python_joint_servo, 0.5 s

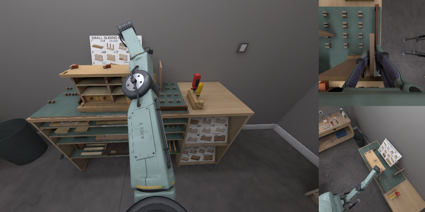R joints 0 118 -110 19 -83 116 101, 869 29 259, -1 -34 -94, -100 1 0, 17. Torso joints 618. Base. Camera 243 -5 511, 80 -4 -60, -6 -100 0
arm.servo_j([-0.003, 2.068, -1.918, 0.328, -1.448, 2.030, 1.770])
arm.gripper.move(0.017)
torso.move(0.618)
base.move(0.000, 0.000, 0.000)

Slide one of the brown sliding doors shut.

arm.servo_j([0.077, 2.091, -1.904, 0.421, -1.377, 2.007, 1.808])
arm.gripper.move(0.022)
